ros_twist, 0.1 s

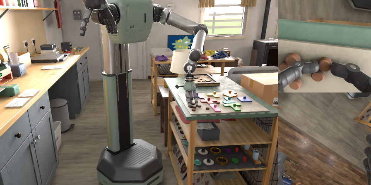R 430 -507 1294, 0 0 -100, 0 100 0, 126, tips 0 -75 145, 23 74 147, 0 74 147, -23 74 147. L 477 120 796, 11 -9 -99, -75 65 -14, 16, tips 0 18 129, 23 -99 132, 0 -16 131, -23 -101 130. Base. Camera 1276 -1068 1365, -69 64 -33, 69 73 -2

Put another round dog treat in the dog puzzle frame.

right_twist: {linear: {x: 0.000, y: 0.000, z: 0.000}, angular: {x: 0.00, y: 0.00, z: 0.00}}
right_gripper: {position: 0.126}
right_thumb: {thumb_x: 0.000, thumb_y: 0.000, thumb_z: 0.000}
right_index: {index_x: 0.000, index_y: 0.000, index_z: 0.000}
right_middle: {middle_x: 0.000, middle_y: 0.000, middle_z: 0.000}
right_ring: {ring_x: 0.000, ring_y: 0.000, ring_z: 0.000}
left_twist: {linear: {x: -0.001, y: 0.002, z: 0.049}, angular: {x: 0.00, y: 0.00, z: 0.00}}
left_gripper: {position: 0.001}
left_thumb: {thumb_x: 0.000, thumb_y: 0.000, thumb_z: 0.000}
left_index: {index_x: 0.000, index_y: 0.011, index_z: 0.009}
left_middle: {middle_x: 0.000, middle_y: 0.000, middle_z: 0.000}
left_ring: {ring_x: 0.000, ring_y: 0.000, ring_z: 0.000}
cmd_vel: {linear: {x: 0.000, y: 0.000}, angular: {z: 0.00}}
